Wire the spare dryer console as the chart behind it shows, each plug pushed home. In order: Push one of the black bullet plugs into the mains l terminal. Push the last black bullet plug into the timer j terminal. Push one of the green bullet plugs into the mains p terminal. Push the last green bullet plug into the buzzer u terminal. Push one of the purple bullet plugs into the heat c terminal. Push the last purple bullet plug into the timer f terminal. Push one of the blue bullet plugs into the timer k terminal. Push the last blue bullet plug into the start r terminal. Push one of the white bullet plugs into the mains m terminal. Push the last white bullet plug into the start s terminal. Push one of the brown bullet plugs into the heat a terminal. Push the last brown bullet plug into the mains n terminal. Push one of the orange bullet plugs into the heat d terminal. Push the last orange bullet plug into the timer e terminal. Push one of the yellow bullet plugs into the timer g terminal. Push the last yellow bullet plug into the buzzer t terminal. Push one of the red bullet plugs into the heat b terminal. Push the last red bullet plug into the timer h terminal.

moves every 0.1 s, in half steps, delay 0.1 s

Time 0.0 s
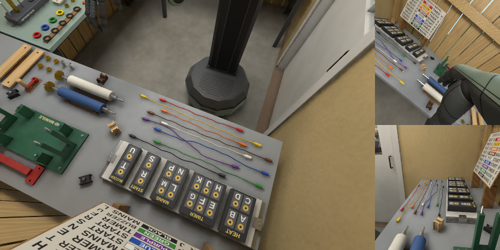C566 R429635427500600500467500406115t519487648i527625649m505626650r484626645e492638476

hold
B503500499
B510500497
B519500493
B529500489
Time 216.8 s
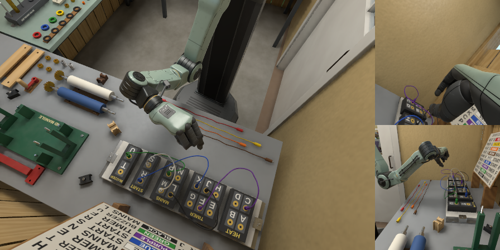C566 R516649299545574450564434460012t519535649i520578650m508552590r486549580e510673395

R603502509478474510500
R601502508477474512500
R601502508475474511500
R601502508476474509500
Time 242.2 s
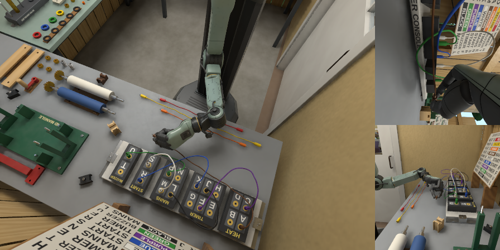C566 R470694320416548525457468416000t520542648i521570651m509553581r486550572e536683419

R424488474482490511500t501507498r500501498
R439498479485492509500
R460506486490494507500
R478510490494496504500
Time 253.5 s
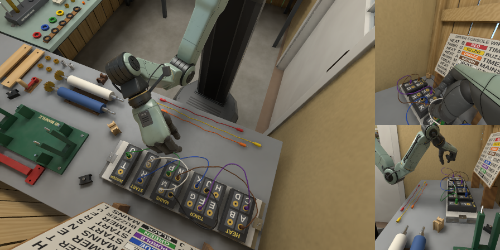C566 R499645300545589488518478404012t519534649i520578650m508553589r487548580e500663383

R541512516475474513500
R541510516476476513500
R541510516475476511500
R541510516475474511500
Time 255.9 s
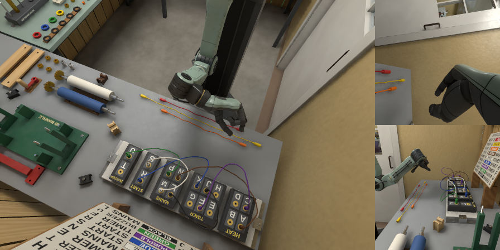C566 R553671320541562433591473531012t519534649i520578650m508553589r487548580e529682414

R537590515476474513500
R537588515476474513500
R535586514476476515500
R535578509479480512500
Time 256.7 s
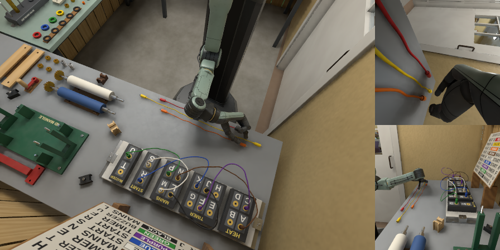C566 R567701322552550430580500559012t519534649i520578650m508553589r487548580e535684424

R503502499
hold
hold
R502512496
R506524492
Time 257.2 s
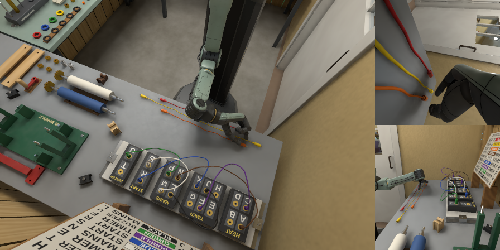C566 R567702322551550430580500559012t519534649i520578650m508553589r487548580e535684424

R507530490
R506530492
R502522495
R501512498
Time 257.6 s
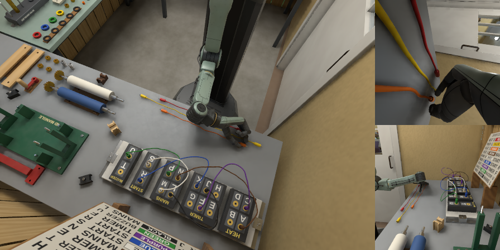C566 R569708320552550430580500560012t519534649i520578650m508553589r487548580e535684423

R500506500
hold
hold
hold
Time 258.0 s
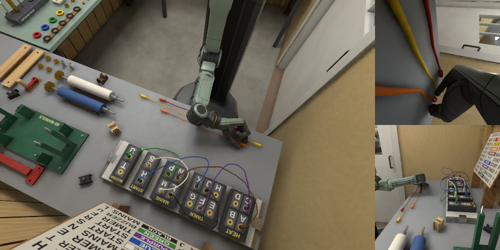C566 R569709320552550430580500559012t519534649i520578650m508553589r487548580e535684423

R500500500500498500500t500503500i500497500
Rt500505500i501495500
hold
Rt500505500i501494500
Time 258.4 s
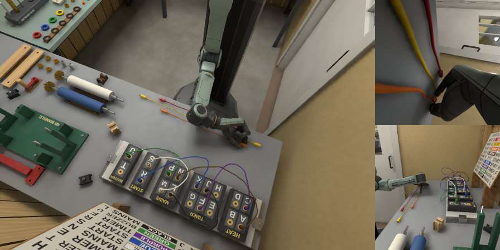C566 R569709320552550431580500560007t519538649i521575650m508553589r487548580e535684423

Rt500504500i501494500
Rt500505500i501493500
Rt500502500i501496499
Rt500507498i501491497m500500498r500500498
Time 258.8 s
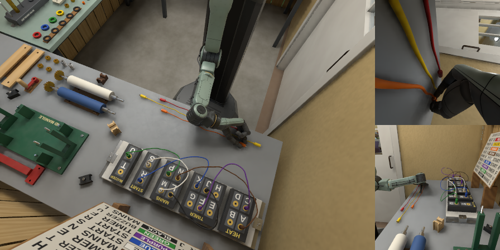C566 R569709320552550431580500560003t519541649i521573651m508553590r487548580e535684423

Rt501509498i502489497m500499496r500500496
hold
Rm500500496r500500496
Rm500500496r500500497
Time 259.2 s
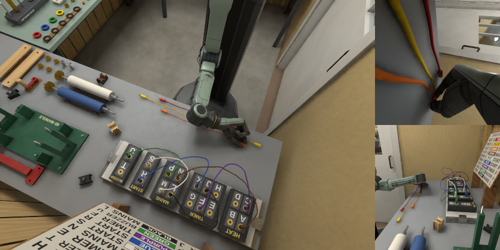C566 R569709320552550431580500560000t519542649i521571651m508552585r487548575e535684423

Rm500500496r500500497
Rm500500496r500501497
hold
Rm500500497r500501497
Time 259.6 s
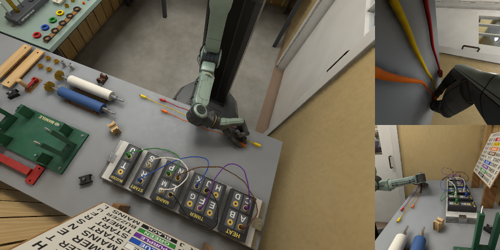C566 R569709320552550431580500560000t519543649i521571651m508553581r486549572e535684423

R500498500
R500490500m500501498r500501498
R498478499t500507498
R492470499502504501500t500505498i501493498m500500501r500501501
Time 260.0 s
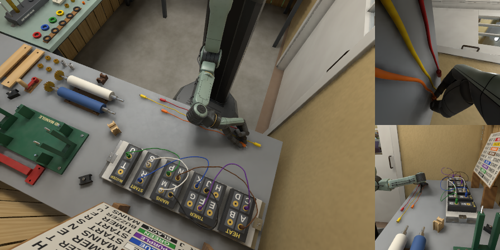C566 R568707320552550431580500560001t520542649i522571651m508553578r486550569e535684422

R480466500502512501500m500500502r500500502
R464464501503520499500m500499503r500499503
R447468500504528500500
R436474500505534498500
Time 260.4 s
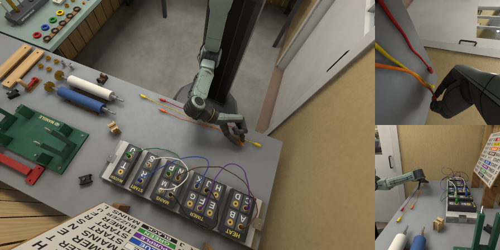C566 R560699320541552425588499548001t520542649i522571651m508553581r487550572e535684426

R433476498505536498500
R433476498507536499500t500506499i501492498
R433476498508538497500t500507499
R433478498506538496500t500508498i501491497m500501499r500501499
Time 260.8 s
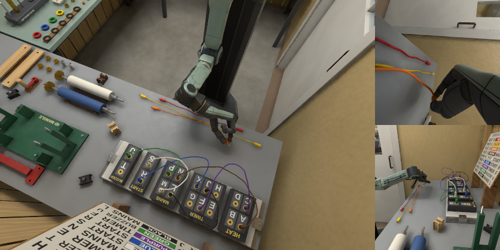C566 R544694319520556420598495521001t520542649i522571651m508552581r487550572e536685431

R433482498504538495500i501490497m500501498r500501498
R434484496504538495500
R434488496504538495500m500500498r500500498
R435494497504538495500
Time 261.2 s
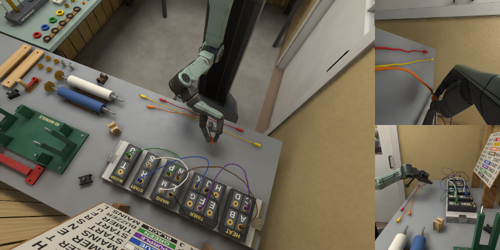C566 R528690319499559419599490492001t520542649i521571651m508553579r486551570e538685434

R435498499502538495500
R434498496501538494500
R435500497501538494500
R435502497500538496500
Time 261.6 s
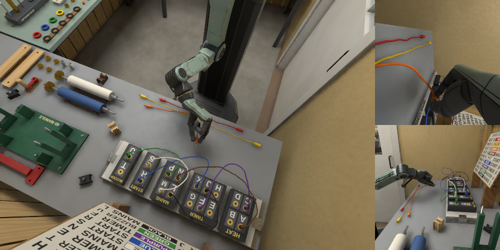C566 R512690318480561423592485464001t520542649i521571651m508553579r486550569e540684437

R436502495498538495500
R434500495496538494500
R435500497495538496500
R435500497495538496500
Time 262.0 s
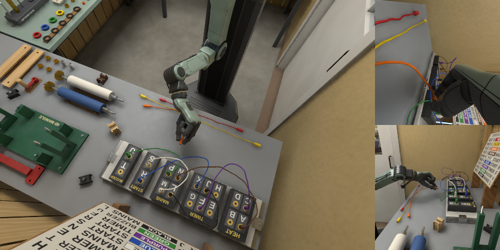C566 R497690318461561431577480440001t520542649i521571651m508553579r486550569e542684439

R436500495495538496500
R436502495495538498500
R436502495492538499500
R435500493492536499500
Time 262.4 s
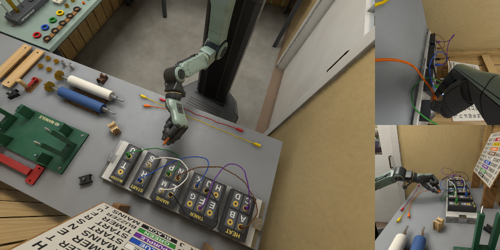C566 R479690317443560443553474420001t520542649i521571651m508553579r486550569e542684439

R435500493492538499500
R435502493491538500500
R435502493492538503500
R439502494492536503500
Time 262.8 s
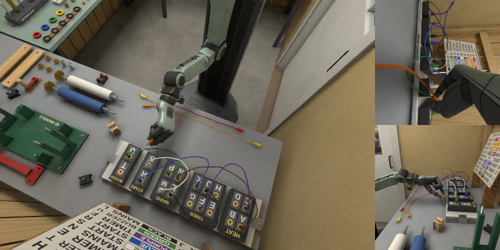C566 R464690316429557458528468409001t520542649i521571651m508553579r486550569e540684437

R446502493492534503500
R452502494492530503500
R466500493494528504500
R476502494496526505500
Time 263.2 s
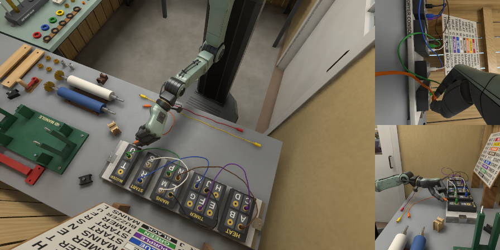C566 R454690316420554472508464407001t520542649i521571651m508553579r486550569e538685434

R483502494496524505500
R489500495494522504500
R495500496494522504500t500507498i502491497
R497502497496522505500t500506499i502492498
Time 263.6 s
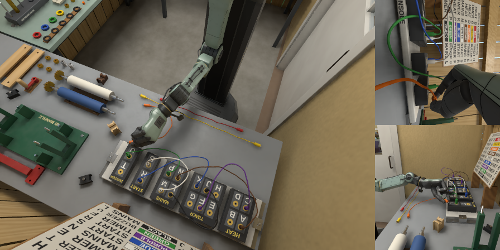C566 R451691316415551484493460409001t520542649i522570651m508553579r486550569e536685431

R500502496496524505500t500505499i501493498m500500501r500500502
R500502496496526505500m500500502
R500500496495528506500t500506498m500500503r500499503
R501502494495530506500
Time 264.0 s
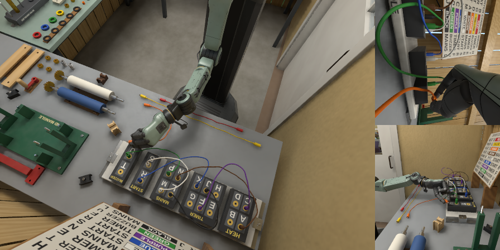C566 R451691315412547498479456413001t519542649i521570651m508553580r487550571e535684426

R501504494498530505500t500507498
R499508493498522504500i501492498
R497512492498514504500t500508498m500500499r500501499
R498512495t500507498m500500498r500501498
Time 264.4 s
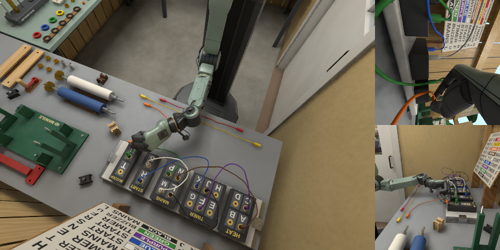C566 R451693314411544512466453418001t519542649i521570651m508553581r487550572e533683418

R499508497
Rt500506499i501493498m499500500r500500499
Rr500500501
Rt501506499m500499502
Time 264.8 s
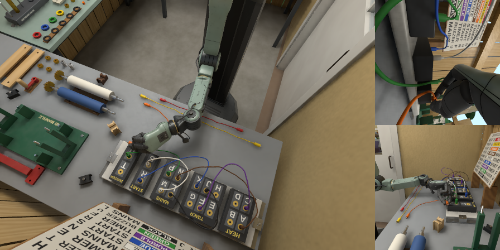C566 R451694314411544513465453419001t519542649i521571651m508553580r487550571e533683417

Rr500499502
hold
R498502499499500497500
hold
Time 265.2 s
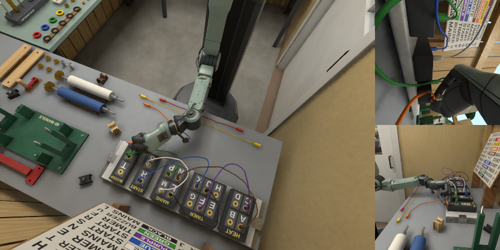C566 R451694314411545512465453419001t519542649i521571651m508552582r487549573e533683417

R499504497499498497500m500500501r500500501
R499504497499498497500t500505499i501494499m500500502
R498506499497498497500r500500502
R498506499497498497500m500500502r500500502
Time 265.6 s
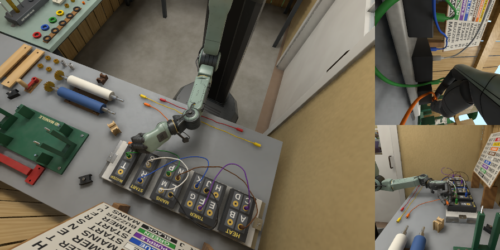C566 R451694314412547510465453419000t517542649i521571652m508552584r487549574e533683417

R498506499m500500502
R498508499499500497500r500500502
Rm500500502
hold
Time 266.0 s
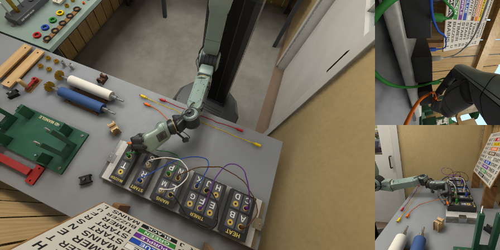C566 R450694314413548510465453419000t517542649i521571652m508552585r487549576e533683417

hold
hold
R500502500t502506499i501491498r500499501
R501498503t503511497i502487496m500500499r500499500
R503484508501498498500t504516495i503481494m500500497r500500497
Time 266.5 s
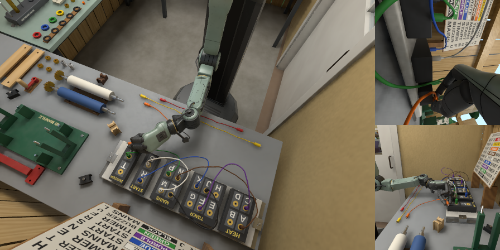C566 R451694314413548510465453419000t518542649i521571652m508552586r487549577e533683418

R504466511500498496500t503517495m500500496
R504440511500498491500t502512497i502486496m500500496r500500497
R503418508498496484500i502487496m500500496r500501497
R504406500497494477500m500500496r500501497
